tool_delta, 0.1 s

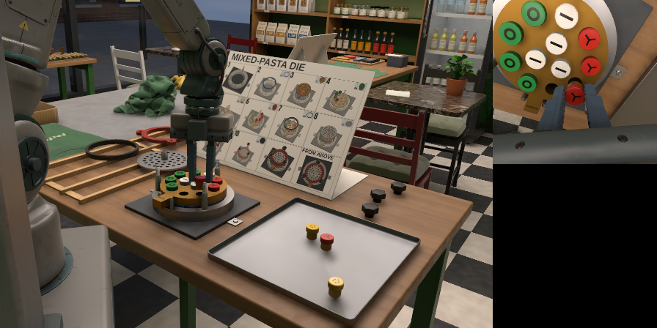R -76 350 832, -1 99 -12, 99 -1 -15, 22. Base. Camera 437, 1 36 93, 100 -3 0

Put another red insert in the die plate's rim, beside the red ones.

R500500504500500500478 B500500500
